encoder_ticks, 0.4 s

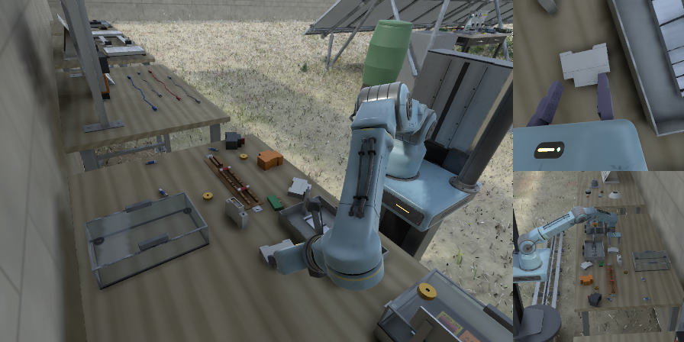R joints -14 64 24 61 -91 115 -73, 645 153 46, -11 -67 -73, -99 17 -1, 55. Torso joints 510. Base. Camera 955 434 524, -46 -69 -56, -85 53 5
1886,2773,2325,2745,1014,3361,1216,55,510,0,0,2048

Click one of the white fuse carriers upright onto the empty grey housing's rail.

1885,2798,2327,2745,1018,3337,1245,55,510,0,0,2048
